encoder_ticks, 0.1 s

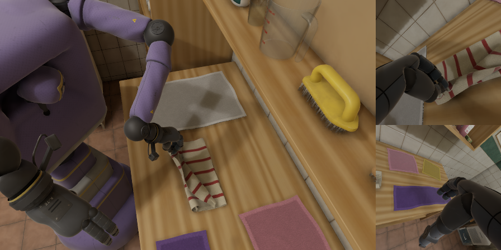R joints 97 41 -80 110 -118 86 -113, 527 -167 336, 0 0 -100, 100 0 0, 83, tips 17 -11 104, 26 92 107, 7 92 107. L joints 88 20 -116 96 58 -95 147, 484 173 86, 1 2 -100, -45 -89 -2, 0, tips 17 -35 103, 26 -37 105, 7 -37 105. Torso joints 406. Camera 760 -191 821, -31 52 -80, 86 51 0
3152,2517,1133,3295,706,3024,766,83,17,-11,104,26,92,107,7,92,107,3046,2275,734,3136,2713,971,3716,0,17,-35,103,26,-37,105,7,-37,105,406

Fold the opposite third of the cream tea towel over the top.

3151,2517,1132,3295,705,3024,766,83,17,-11,104,26,92,107,7,92,107,3068,2333,714,3124,2706,1015,3664,0,22,-65,85,26,-17,89,7,-27,98,407
